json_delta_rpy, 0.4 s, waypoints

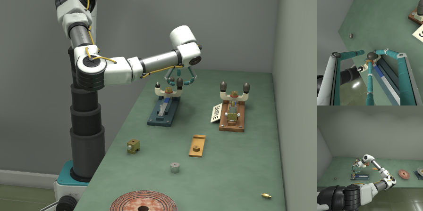R 436 -161 106, -5 63 -77, 9 -77 -63, 42, tips 0 -28 199, 24 14 199, -24 14 199. Base. Camera 481 -2004 795, -6 91 -40, 100 7 -1

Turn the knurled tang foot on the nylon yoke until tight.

{"arm": {"position": {"x": 1.2, "y": 0.8, "z": 1.2}, "rotation": {"roll": -27.4, "pitch": -5.7, "yaw": 20.4}, "thumb": {"thumb_x": 0.0, "thumb_y": 0.8, "thumb_z": 0.0}, "index": {"index_x": 0.6, "index_y": 0.2, "index_z": -0.1}, "middle": {"middle_x": 0.8, "middle_y": -0.5, "middle_z": -0.1}}, "base": {"forward": 0.0, "left": 0.1, "turn_left": 0.0}}
